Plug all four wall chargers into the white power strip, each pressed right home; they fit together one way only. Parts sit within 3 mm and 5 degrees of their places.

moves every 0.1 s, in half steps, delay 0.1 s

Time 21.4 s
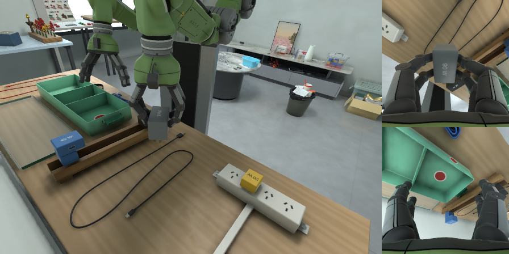C534 R426565419497596471600500491126t518426647i518574647m482574647r482426647e448526509 L485559353499600500400499494037t518526645i518473646m482473645r482526645e518516419

L603506474501450498500
L603516474501450498500
L600528475501450498500
L595538477499450497500
L587542479499450497500
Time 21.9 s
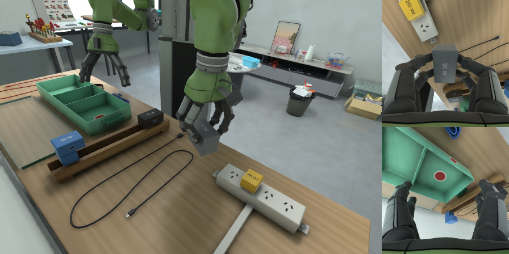C534 R426565419497596471600500491126t518426647i518574647m482574647r482426647e448526509 L511563346499600500413500450037t518526645i518473646m482473645r482526645e526519419

L570542484498454499500
L555534487498462499500
L536522492498474499500
L523510495498482499500
L512504500
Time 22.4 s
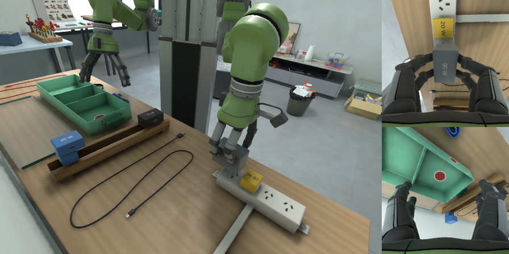C534 R426565419497596471600500491126t518426647i518574647m482574647r482426647e448526509 L526572342500600500435500424037t518526645i518473646m482473645r482526645e531525417

hold
hold
Lm500551469r500451471
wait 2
L499498502
hold
L498496504
hold
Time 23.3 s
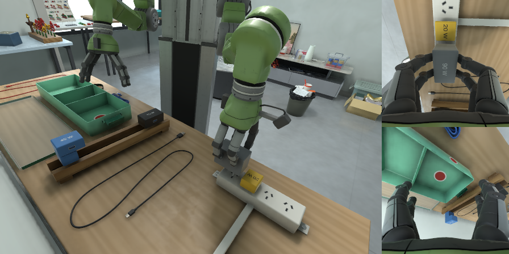C534 R426565419497596471600500491126t518426647i518574647m482574647r482426647e448526509 L527573342500600499436500423037t518526645i518473646m482473645r482526645e531525417

L499498502
hold
hold
L499500502502498501500
L498502504
L499504502
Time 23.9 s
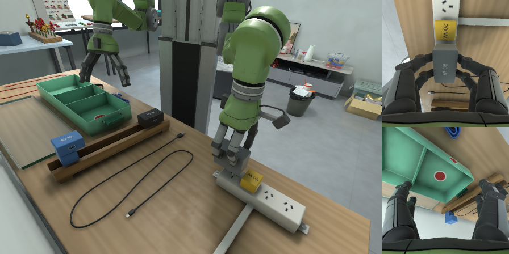C534 R426565419497596471600500491126t518426647i518574647m482574647r482426647e448526509 L527573342500600500437500422037t518526645i518473646m482473645r482526645e531525417

L501506503
L501506503
L502504501
L503500499
L502500501
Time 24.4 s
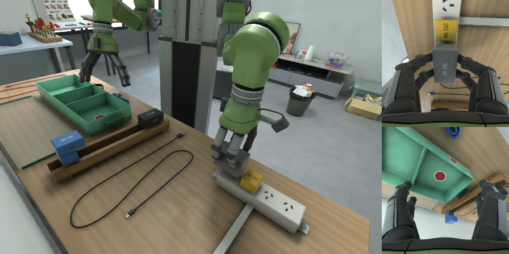C534 R426565419497596471600500491126t518426647i518574647m482574647r482426647e448526509 L527575342500600500437500422037t518526645i518473646m482473645r482526645e531526417

L499500506
L498502508
L495500504
L496502500
L497506501
